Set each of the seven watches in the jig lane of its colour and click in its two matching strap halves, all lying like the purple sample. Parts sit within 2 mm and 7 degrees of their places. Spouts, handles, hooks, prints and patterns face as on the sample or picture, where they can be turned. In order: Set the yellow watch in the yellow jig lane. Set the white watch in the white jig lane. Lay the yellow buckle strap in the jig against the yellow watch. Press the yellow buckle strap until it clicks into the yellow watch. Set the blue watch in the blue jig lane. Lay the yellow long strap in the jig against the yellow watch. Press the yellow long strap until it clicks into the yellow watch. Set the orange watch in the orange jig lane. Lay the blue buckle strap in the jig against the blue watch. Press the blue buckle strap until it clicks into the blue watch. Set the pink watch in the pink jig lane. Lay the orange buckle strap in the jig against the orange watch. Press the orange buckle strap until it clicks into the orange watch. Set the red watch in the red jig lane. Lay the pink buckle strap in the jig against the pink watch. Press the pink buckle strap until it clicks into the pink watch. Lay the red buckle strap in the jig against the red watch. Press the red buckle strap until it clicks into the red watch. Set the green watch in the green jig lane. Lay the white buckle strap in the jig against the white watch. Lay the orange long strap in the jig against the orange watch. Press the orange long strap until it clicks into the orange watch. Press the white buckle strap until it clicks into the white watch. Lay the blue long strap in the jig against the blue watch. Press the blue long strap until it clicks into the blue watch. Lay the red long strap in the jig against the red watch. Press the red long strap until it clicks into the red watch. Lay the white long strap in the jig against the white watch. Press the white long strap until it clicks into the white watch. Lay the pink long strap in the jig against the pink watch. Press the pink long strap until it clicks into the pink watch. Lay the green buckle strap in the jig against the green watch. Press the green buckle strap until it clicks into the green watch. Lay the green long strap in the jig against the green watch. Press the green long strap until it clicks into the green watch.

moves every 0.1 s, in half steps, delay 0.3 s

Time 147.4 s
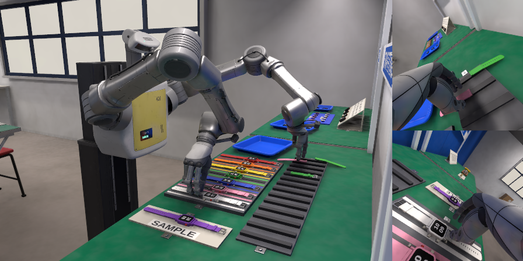C514 R502604471492599485454483413029t515528635i526573636m506573635r489544570e490501448 L608605553500600500451500413029t515472634i526427636m506427635r489457571e565508597

R502536493 L499510498i500506500
R502536491t499495501 L499506496t501495500i500506500m500505500
R500532487t498492502 Lt501495500i500505500m500505500
R500518487t498490503 Lt500498499i500502499m500501499
R498502488t498489504 Lt501494498i499503499m500501499r500500499
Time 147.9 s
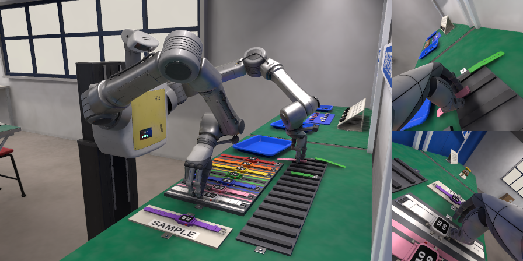C514 R503605472493599486454484412023t516534632i526573636m506573635r489543571e491503448 L608608554500600500450500413019t516467635i526432636m507431635r489457571e566511596

R498492492t498489504 Lt501489497i499505498m499503498r500500497
R497484497t498488503i500503500m500503500 L500496500t501488496i499506498m499505498
R495472491t498487501i500506500m500506500 L496482501t501489497i499507498r500500497
R491458478t499490499i500509500m500509500e471468486 L492466500t501489497r500500497
R488442452502502499500t499495498i500510500m500510500e442458465 L481448491t501489497r500500497
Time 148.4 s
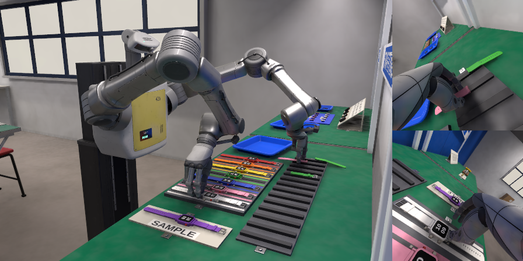C514 R503604470492599486454484412031t514526635i526573636m506573635r489543571e490502447 L608608552500600500450500413016t516465634i526434636m507433635r489457569e566511596

R484432425503502497500t499496499i500511500m500511500e411452445 L465442479t501489497r500500497
R480430398505500496500t499494499i500511500m500511500e386458432 L439452464501500502500t501489497r500499497
R479440383505500496500t499491500i500511500m500511500e378472428 L418468449t500489497r500499497
R479462375505502496500t499492500i500509500m500508500e384492433 L402484439503500503500t500489497r500499497
R479482373505502496500t499495500m500505500e394508440 L390496433t500489497
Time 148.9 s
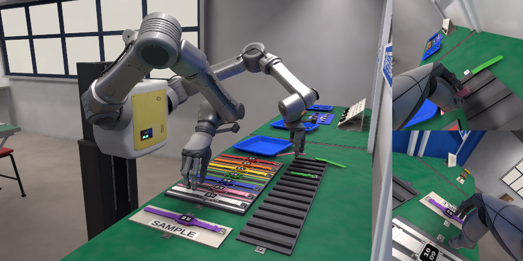C514 R501591458493599487453486413058t512513634i526587636m507588636r489543571e477493440 L603598550500600500450500413015t516465634i526434636m507433635r489457565e564505597

R479494373503500497500e403518448 L385500430501498504500t500489497r500499498
R479498373503500497500e411522456 L385500430501498504500t500489497
R479500373503500497500e418524464 L383500431502500506500t500489497r500498499
R481500374505500494500e423536465 L386500432t500489497
R481498374503500495500e429544465 L384500433501500504500t500489497
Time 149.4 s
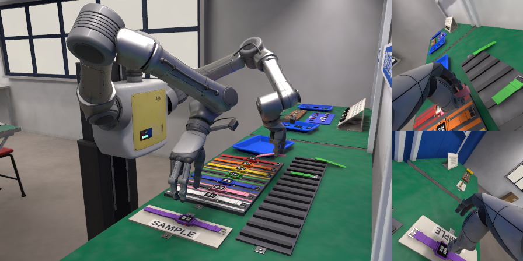C514 R496584426496600493453492412077t511504634i526598636m507598636r489543571e447491423 L577596534498600501451500413015t516465634i526434636m507433635r489455561e561500585

R480498379503502495500 L385500430501498504500t500489497
R482498393503500497500 L385500430501498504500t500489497
R486498412501500498500 L386500432502500506500t500489497e455512411
R492498440499500498500 L384500434t500489497
R493498464499500498500 L386500434499498504500t500489497
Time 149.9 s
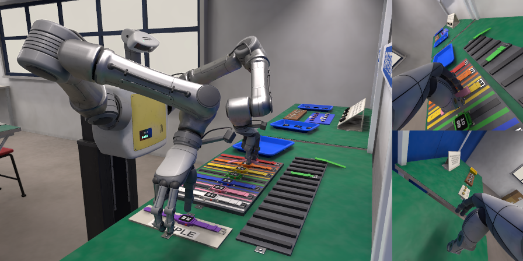C514 R491584394499600499452499412078t511504634i526598636m507598636r489543571e426499414 L547595516496600503451501413015t516465634i526434636m507433635r489453560e554501563

R497498484 L389502435499498504500t500489497
L396508439t500489497
L414522451499500504500t500489497i498507498
L435538463t499489497
L462542478t499489497m500504499
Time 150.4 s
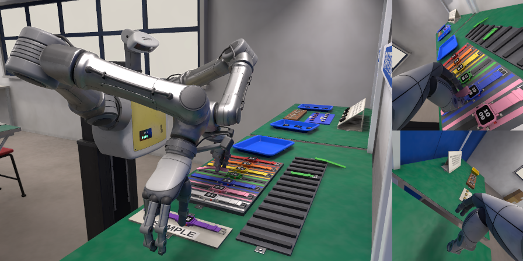C514 R489584382500600501452500412078t511504634i526598636m507598636r489543571e420502413 L518596498493600505452501412015t516465634i526434636m507433635r489453560e540504541

L480536489t499489497
L493520498t499489497
R499496502 Lt499489497
Lt499489497
Lt499489497
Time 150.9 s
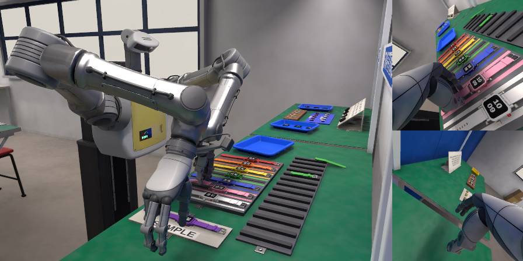C514 R489585382500600500452500412078t511504634i526598636m507598636r489543571e421502413 L506605491492600505452500412015t516465634i525434636m507433635r489453560e532512529

Lt499489497
Lt499489497
R499498504 L501498504t499489497
R500496506 L502498506t498489497
Lt498489497
Lt498489497
R501498502 Lt498489497
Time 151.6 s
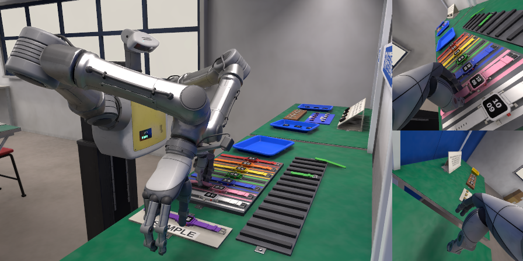C514 R489584382500600500452500412078t511504634i526598636m507598636r489543571e421502413 L506605491492600504452500412015t516465634i525434636m507433635r489453560e532513529

Lt498489497
L504498505502500499500t498489497
L511498509504502499500t498489497e498496501
L514500511t498489497
L508502506t498489497
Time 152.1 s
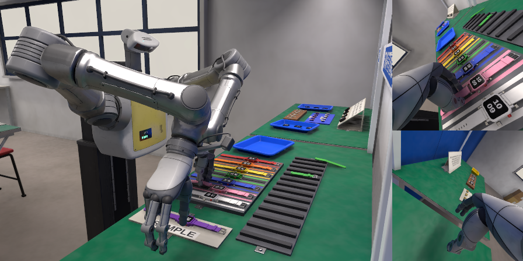C514 R489584382500600500452500412078t511504634i526598636m507598636r489543571e421502413 L506605491492600505452500412015t516465634i525434636m507434635r489453560e532513529

L503506503499500498500t498489497
L499506502t498489497
L499506502t497489497
L498504501t497489497i500507498
Lt497489497
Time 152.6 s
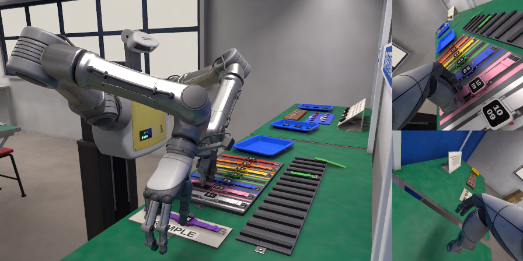C514 R489584382500600500452500412078t511504634i526598636m507598636r489543571e421502413 L508606492493600506451502413015t516465634i525434636m507434635r489453560e532512530

Lt497489497
L499500502t498494498i499503499m500502499
L499500504t500499500i499500500m500501500
L499500504t500501500i499499500m500499500
hold
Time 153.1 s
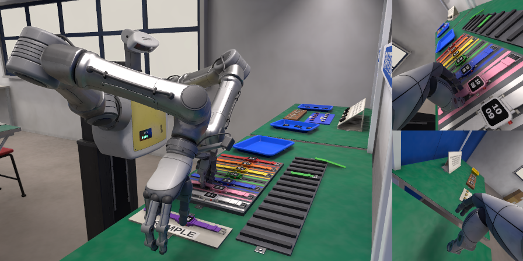C514 R489584382500600500452500412078t511504634i526598636m507598636r489543571e421502413 L508607492493600506451502413015t516466634i526434636m507434635r489453560e532513529

L499494502t500501500i500499500m500498500
L499484502i500499500
L506476505503500495500t499505500i500495500m500495500
L517474509507502488500i500494500r500502505
L524482511511502480500t500503500i500496500
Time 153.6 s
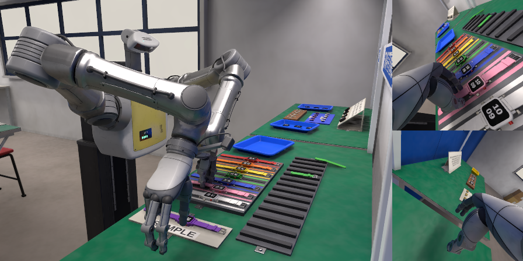C514 R489584382500600500452500412078t511504634i526598636m507598636r489543571e421502413 L508606492493600506451502413019t516468634i525432636m507432635r489453560e532513529

L524496511513502480500r500501506
R499498502 L521506508509500483500r500501506
L516510506505500490500r500501505
L509514502r500501504
L504520501
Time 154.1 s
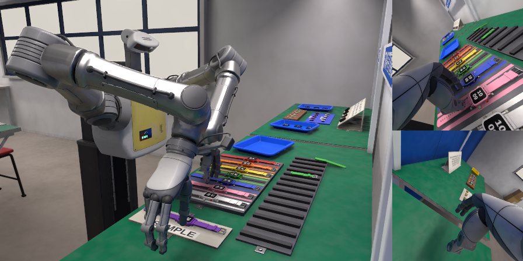C514 R489584382500600500452500412078t511504634i526598636m507598636r489543571e421502413 L514603494506599514451515414028t515472634i525427636m507427635r489455566e529510528

L502524501
L506532500t500502500
L507536502
Lt499505502
L511524507t498508503
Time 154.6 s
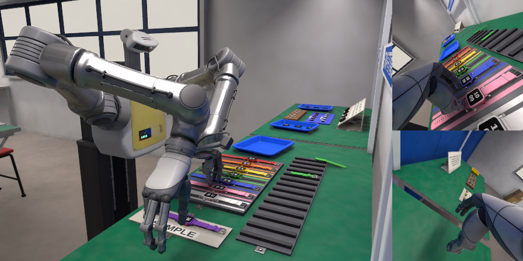C514 R488584383500600500452500412078t511504634i526598636m507598636r489543571e421502413 L515605494508599514451516414025t516469633i525427636m507427635r489456571e528512526

L509508508t498509504
L507496508t498510504
L504488505t498509503
L504482505503494497500
L506478507502486499500
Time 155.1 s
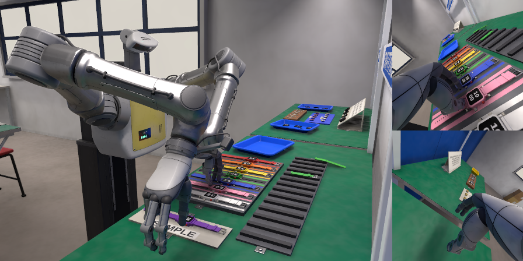C514 R489584382500600500452500412078t511504634i526598636m507598636r489543571e422502413 L515605494508599513451515414026t515469634i525427636m507427635r489456571e528512527

L522478510500472500500t500498499
L540484515498454501500t501495499
L560490518496434501500t501495499
L573496522494418502500e566526547
L581498526496410499500t500499499
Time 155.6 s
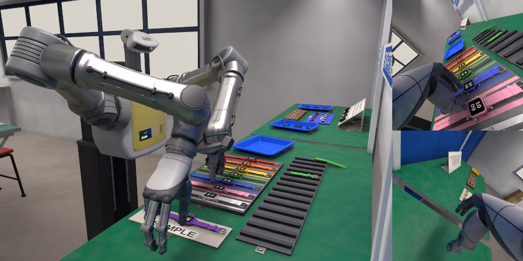C514 R489584382500600500452500412078t511504634i526598636m507598636r489543571e421502413 L519601495506599516464517408033t514476635i525427636m507427635r489456571e530511529

L581498526495408497500
L581498528495406497500
L581500528495406497500
L581500528495406497500
L581500528495406497500e551516587
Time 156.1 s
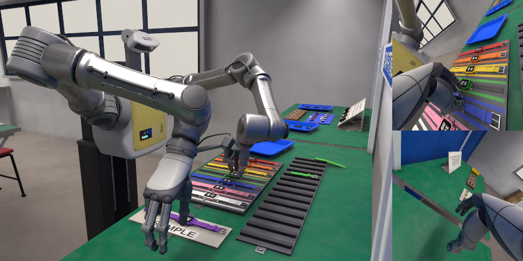C514 R489584382500600500452500412078t511504634i526598636m507598636r489543571e421502413 L538600500496599512537513408029t515472634i525427636m507427635r489456571e547516542

L579498526494406495500e545510589
L579498526496406495500e540508590
L579498526498408494500
L579500526498408494500
L578498525498406494500
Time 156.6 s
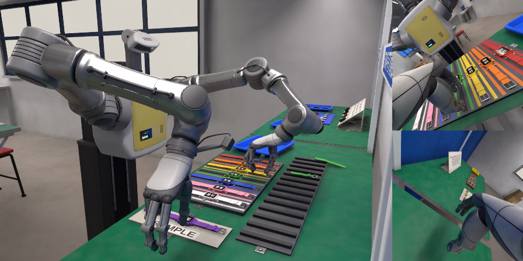C514 R489584382500600500452500412078t511504634i526598636m507598636r489543571e420502413 L559600506492600503594508468029t515472634i525427636m507427635r489456571e562520565

L576496525500406494500
L576498525500408494500
L574498524500410494500
L567502522501418496500e498484557
L555506517501434496500
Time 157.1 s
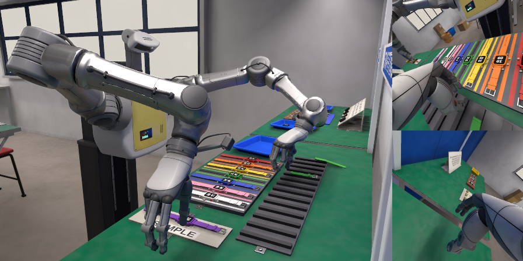C514 R489584382500600500452500412078t511504634i526598636m507598636r489543571e420502413 L580600512496600499587504549029t515472634i525427636m507427635r489456571e569520590

L537512512501454496500
L521516506501472496500
L507514502499486498500
L502506501499496498500
hold
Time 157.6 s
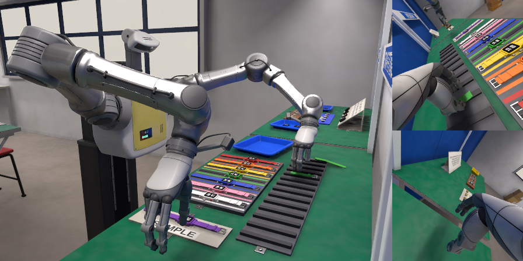C514 R489584382500600500452500412078t511504634i526598636m507598636r489543571e421502413 L595602517499600500544500590029t515472634i525427636m507427635r489456571e568516604

hold
hold
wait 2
L496498499
hold
hold
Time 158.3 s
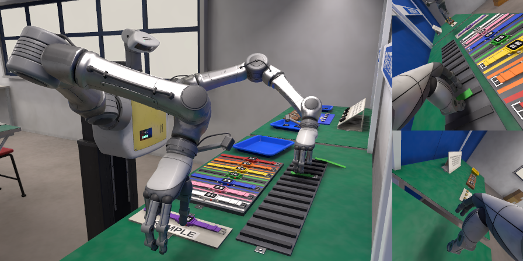C514 R489584382500600500452500412078t511504634i526598636m507598636r489543571e421502413 L596604517500600500541500591029t515472634i525427636m507427635r489456571e568517605

hold
L499506502
L499514502
L499518502
L499516502t500499500i500503500m500502500
L499512502t501495500i500507499m500505500
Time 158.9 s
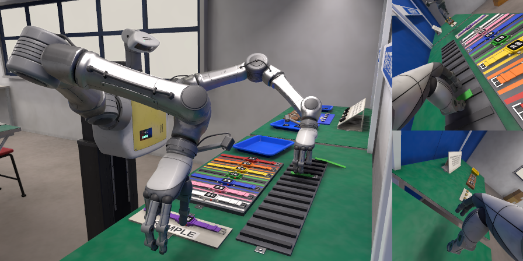C514 R489584382500600500452500412078t511504634i526598636m507598636r489543571e421502413 L595604516500600500541500591029t515472634i525427636m507427635r489456571e569517605

L499508502t501492500m500505500
L499504502t501496500i500506500m500505500
Lt501497500i500504500m500505500
Li500500499m500501499
Lt501493498i499501499m500502499r500500498
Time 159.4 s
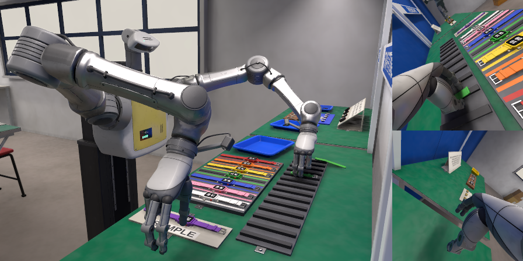C514 R489584382500600500452500412078t511504634i526598636m507598636r489543571e421502413 L595608516500600500541500591020t516468634i525433635m507431635r489456571e569520605

Lt501488497i499503499m500503498r500500497
L499498502t501489497i499504499r500500497
L494484502t501490497i499506498m500506498r500500497
L487470500t500490497r500500497
L465456496499502498500t500490497r500500497
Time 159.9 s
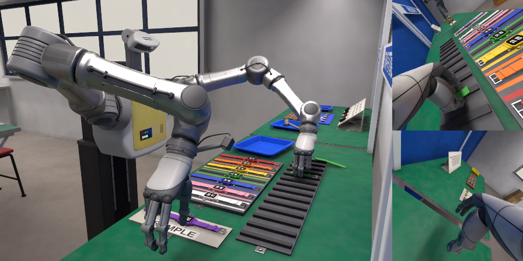C514 R489584382500600500452500412078t511504634i526598636m507598636r489543571e421502413 L595608516500600500541500591016t516466634i525433635m507433635r489456570e569520605

L441452493499504496500t500490497m499505498r500500497
L411464489496506495500t500490497r500499497
L387482484496506495500t500490497r500499497
L370494483496508495500t500490497r500499497
L367498481496508495500t500490497
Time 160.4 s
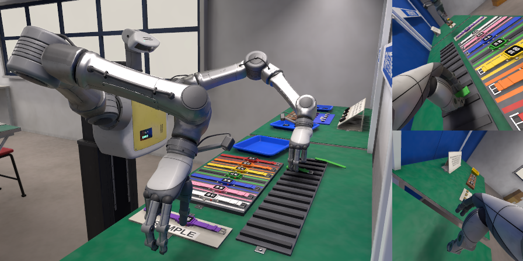C514 R489584382500600500452500412078t511504634i526598636m507598636r489543571e421502413 L589601515502600500542500591015t516465634i525434635m507434635r489456565e567513607

L380510484496508495500t500490497r500499499
L402522488497506497500t500490497r499498499
L433528493498504499500t500490497
L461526495t500490497
L483516499t500490497
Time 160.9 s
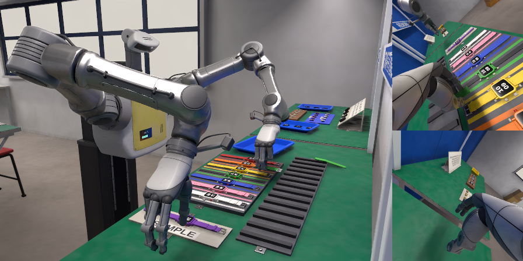C514 R489584382500600500452500412078t511504634i526598636m507598636r489543571e421502413 L558599510507600497548500588015t516465634i525434635m507434635r489455561e564504606

Lt500490497
Lt500490497i500505499
Lt500490497
Lt500490497
Lt499490497
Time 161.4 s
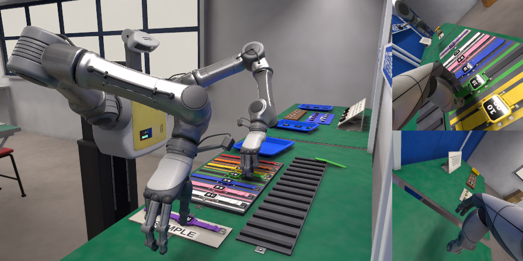C514 R489584382500600500452500412078t511504634i526598636m507598636r489543571e421502413 L549605509508600495549500587015t516465634i525434635m507434635r488453560e564505602

Lt499490497
L501500504t499490497
Lt499490497i499506498
Lt499490497
L499498502t499490497
Lt499490497
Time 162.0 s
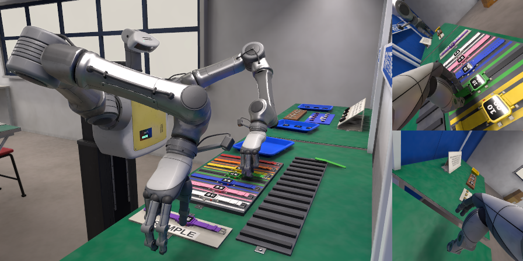C514 R489584382500600500452500412078t511504634i526598636m507598636r489543571e421502413 L549605509508600495549500587015t516465634i526434635m507434635r488453560e564505602

L494498500498500501500t499490497
L484498496494500502500t499490497
L482500497495502504500t499490497
L489504499t499490497
L496506501t499490497
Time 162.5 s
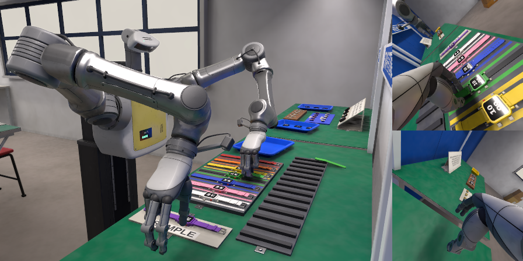C514 R489584382500600500452500412078t511504634i526598636m507598636r489543571e421502413 L548605508508600495549501587015t516466634i526434635m507434635r488453560e564505602

L498506501t499490497
L501504502t499490497
L501502504t499490497
L502502506t499490497
L499500504t499490497
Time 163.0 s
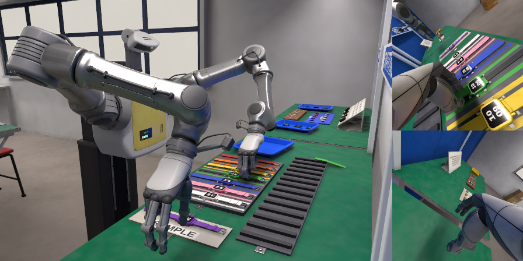C514 R489584382500600500452500412078t511504634i526598636m507598636r489543571e421502413 L546606508506600493550503587015t516466634i526434635m507434635r488453560e565508602

L499500502t499495499i500503499m500502499
L498500501t500501500i500501500m500500501
Li500499500m500499500
hold
L499494502t500500499i500498500m500499499
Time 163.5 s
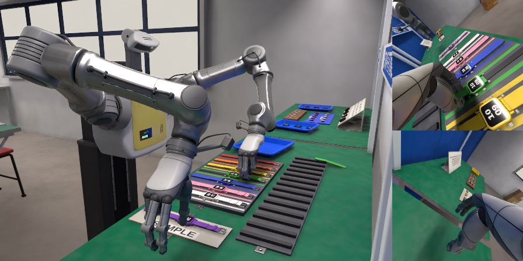C514 R489584382500600500452500412078t511504634i526598636m507598636r489543571e421502413 L546607508506600493550503587016t516466634i526434635m507434635r488453560e566508603

L499484502t500501500m500498500
L494476500497500505500t499504500i500496500m500496500
L484474494493500512500i500496500m500496500r500501501
L477482492491500517500i500496500m500497500r500502505
L475494493489500520500m500498500r501503507
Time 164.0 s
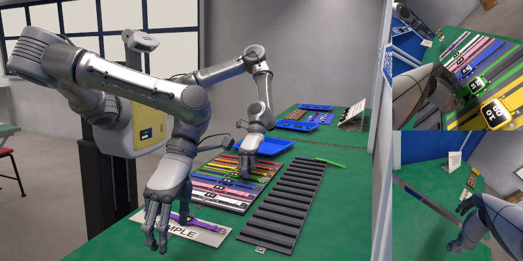C514 R489584382500600500452500412078t511504634i526598636m507598636r489543571e421502413 L546605508506600493550503587020t516468634i526432635m507431635r488453560e565508603

L478506496490502516500r501503507
L484512501494502508500r500501506
L489516503497500503500r500500504
L491520505
L495524506t500501501
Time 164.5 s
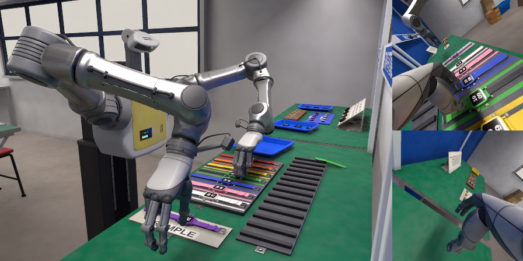C514 R489584382500600500452500412078t511504634i526598636m507598636r489543571e421502413 L540603505492599485549517586028t515471634i526427635m507427635r489457568e568516608

L493532506
L493536504
hold
L492528502t499505502
L494512500
